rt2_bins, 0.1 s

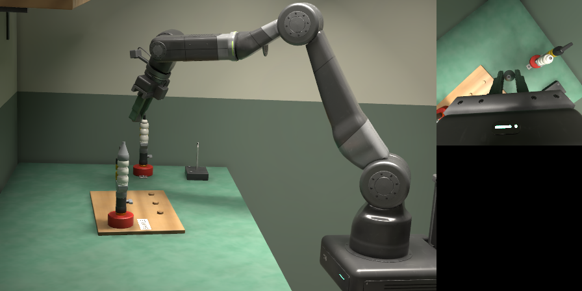R 643 -377 1085, 36 -25 -90, -57 -82 1, 24. Camera 784 1613 1444, -18 -96 -21, -98 17 5

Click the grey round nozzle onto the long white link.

0 125 115 132 128 127 114 254
